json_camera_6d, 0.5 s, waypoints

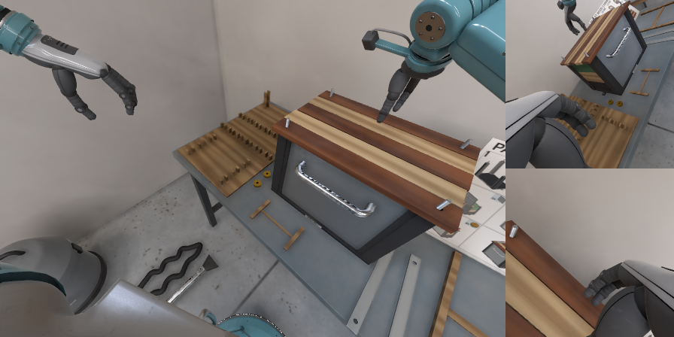R 320 -137 441, -1 67 74, 71 -52 48, 60, tips 15 9 125, 23 85 126, 6 83 125. L -307 -125 402, 0 66 75, -94 25 -22, 60, tips 15 -10 124, 24 -84 125, 7 -84 125. Base. Head 20 49. Camera 560, 0 -66 -75
{"right": {"position": [0.320, -0.137, 0.441], "rotation": [-0.704, -0.534, 0.467, 0.710, -0.517, 0.479], "gripper": 0.060, "thumb": [0.015, 0.009, 0.125], "index": [0.023, 0.085, 0.126], "middle": [0.006, 0.083, 0.125]}, "left": {"position": [-0.307, -0.125, 0.402], "rotation": [0.339, 0.709, -0.618, -0.941, 0.254, -0.225], "gripper": 0.060, "thumb": [0.015, -0.010, 0.124], "index": [0.024, -0.084, 0.125], "middle": [0.007, -0.084, 0.125]}, "base": [0.000, 0.000, 0.000], "head": [0.353, 0.850]}

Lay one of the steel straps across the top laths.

{"right": {"position": [0.320, -0.137, 0.441], "rotation": [-0.705, -0.534, 0.467, 0.710, -0.517, 0.479], "gripper": 0.071, "thumb": [0.015, -0.013, 0.123], "index": [0.016, 0.105, 0.124], "middle": [0.005, 0.044, 0.079]}, "left": {"position": [-0.307, -0.125, 0.402], "rotation": [0.339, 0.709, -0.618, -0.941, 0.254, -0.225], "gripper": 0.060, "thumb": [0.015, -0.009, 0.124], "index": [0.024, -0.085, 0.125], "middle": [0.007, -0.084, 0.125]}, "base": [0.000, 0.000, 0.000], "head": [0.351, 0.851]}
